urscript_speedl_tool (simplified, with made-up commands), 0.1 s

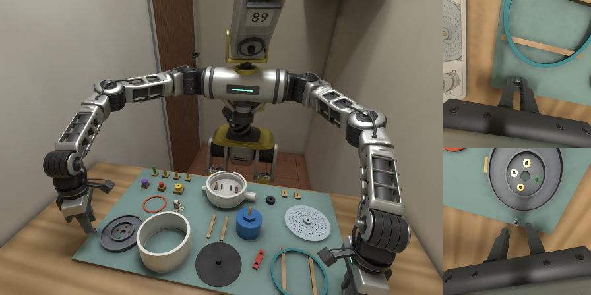R -371 531 435, 0 100 0, 32 0 -95, 31. L 292 547 265, 0 100 0, 20 0 98, 12. Base. Camera 583, 0 53 85, 100 -1 0

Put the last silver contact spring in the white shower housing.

right: speedl(in_tool([0.000, 0.000, 0.000, 0.00, 0.00, 0.00]), a=5)
right: rq_move(183)
left: speedl(in_tool([0.101, 0.074, -0.136, 0.00, 0.00, 0.00]), a=5)
left: rq_move(232)
set_base([0.000, 0.000, 0.00])
